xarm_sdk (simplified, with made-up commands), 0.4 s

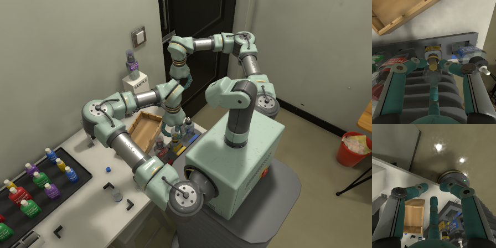R 503 -301 1030, 0 0 -100, -100 9 0, 28, tips 0 -22 147, 19 11 146, -19 11 147. L 334 -68 1033, -2 1 -100, 38 -93 -2, 30, tips 0 21 146, 21 -12 146, -20 -12 146. Base. Camera -177 450 1958, 42 -49 -77, -77 -64 -2
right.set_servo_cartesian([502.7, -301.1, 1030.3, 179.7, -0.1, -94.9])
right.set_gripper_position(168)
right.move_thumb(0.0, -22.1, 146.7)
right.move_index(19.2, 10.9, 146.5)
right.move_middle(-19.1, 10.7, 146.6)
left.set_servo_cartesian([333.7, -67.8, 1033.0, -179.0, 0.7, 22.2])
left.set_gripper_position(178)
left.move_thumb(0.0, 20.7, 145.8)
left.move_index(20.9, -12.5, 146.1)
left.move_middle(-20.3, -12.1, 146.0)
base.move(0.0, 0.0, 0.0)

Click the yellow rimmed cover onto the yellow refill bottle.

right.set_servo_cartesian([502.4, -301.1, 1030.6, 179.8, -0.1, -94.9])
right.set_gripper_position(167)
right.move_index(19.1, 10.8, 146.5)
right.move_middle(-19.7, 10.6, 146.4)
left.set_servo_cartesian([333.5, -67.3, 1022.9, -179.1, 0.7, 22.1])
left.set_gripper_position(88)
left.move_thumb(0.0, 12.0, 141.9)
left.move_index(5.8, -4.4, 139.0)
left.move_middle(-5.4, -5.1, 139.1)
